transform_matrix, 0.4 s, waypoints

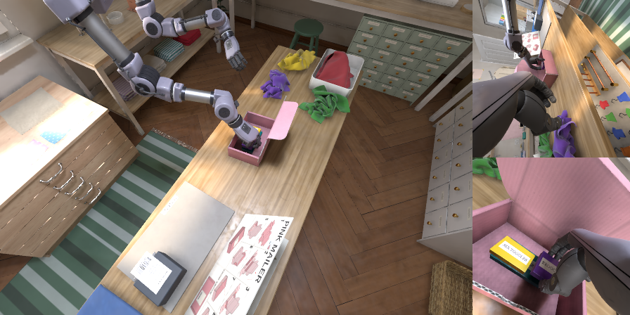R 571 -344 854, 0 0 -100, 92 -39 0, 45, tips 15 15 125, 23 75 125, 5 75 125, -12 43 56, -28 40 51. L 526 82 937, 62 -8 -78, 11 99 -2, 30, tips 15 -24 124, 23 -70 125, 5 -69 125, -13 -70 122, -33 -70 110. Base. Camera 543 -892 1669, -3 50 -87, 100 3 -2
right matrix: 0.386 0.922 -0.002 0.571 0.922 -0.386 0.001 -0.344 0.000 -0.003 -1.000 0.854; gripper: 0.045; thumb: 0.015 0.015 0.125; index: 0.023 0.075 0.125; middle: 0.005 0.075 0.125; ring: -0.012 0.043 0.056; little: -0.028 0.040 0.051
left matrix: -0.781 0.108 0.615 0.526 0.075 0.994 -0.079 0.082 -0.620 -0.016 -0.784 0.937; gripper: 0.030; thumb: 0.015 -0.024 0.124; index: 0.023 -0.070 0.125; middle: 0.005 -0.069 0.125; ring: -0.013 -0.070 0.122; little: -0.033 -0.070 0.110
base: 0.000 0.000 0.000

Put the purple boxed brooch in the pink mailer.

right matrix: 0.387 0.922 0.001 0.571 0.922 -0.387 0.000 -0.344 0.000 0.001 -1.000 0.834; gripper: 0.030; thumb: 0.016 0.031 0.122; index: 0.022 0.067 0.124; middle: 0.005 0.067 0.123; little: -0.027 0.040 0.051
left matrix: -0.781 0.109 0.615 0.526 0.075 0.994 -0.080 0.082 -0.620 -0.016 -0.784 0.937; gripper: 0.031; middle: 0.005 -0.070 0.125; ring: -0.013 -0.069 0.122
